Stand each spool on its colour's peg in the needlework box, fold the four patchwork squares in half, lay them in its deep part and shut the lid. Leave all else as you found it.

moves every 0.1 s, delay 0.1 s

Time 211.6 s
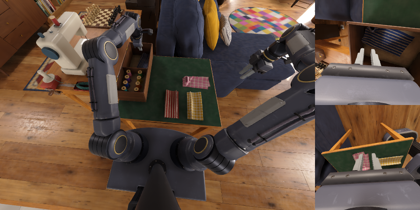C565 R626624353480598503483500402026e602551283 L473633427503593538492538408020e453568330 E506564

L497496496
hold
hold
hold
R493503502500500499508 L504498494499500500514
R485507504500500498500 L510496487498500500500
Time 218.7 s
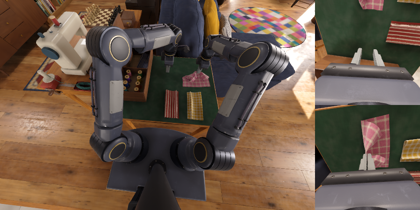C565 R579651387501600506491506401002e580561310 L521634376501599510491511401034e471551313 E506564

R504508534506500500500
R504515530505500500500
R503518526
R502517520502500499500
R501515515502500499500
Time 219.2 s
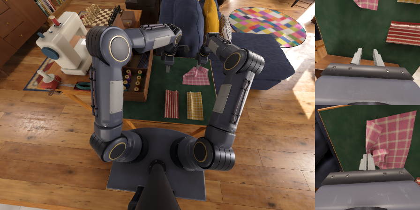C565 R581656403501599515491515401002e579574320 L521634376501599511491511401034e471551313 E506564

R501510510
R501507507
R500503504501500500500
hold
R499499499
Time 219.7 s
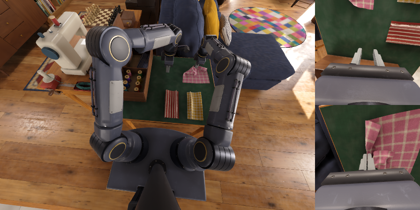C565 R581662409502599516492517402002e577582324 L521634376501599510491510401034e471551313 E506564

hold
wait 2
R500499499500500500532
hold
hold
R499499499
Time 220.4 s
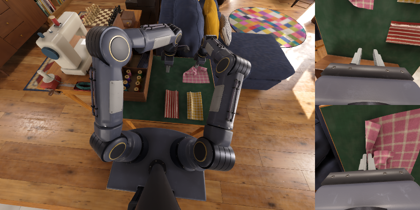C565 R581661409502599517491517402010e577582324 L521634376501599510491510401034e471551313 E506564

hold
hold
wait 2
R500495499 L502501499
R500489498 L507504500
R501481496 L515507500499499500500
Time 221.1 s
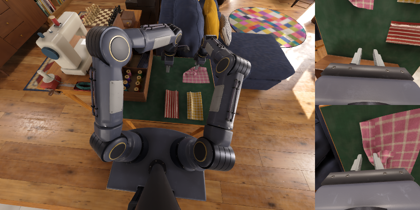C565 R581661409502599517491517402034e577582324 L521634376501599510491510401034e472551313 E506564

R504475493499500501500 L521510501498499500500
R510475486497499501500 L526513501498499500500
R517483475496499500500 L530516502498499500500
R522491467495498500500 L533516502498498500500
R524495465495498500500 L533516502498498500500
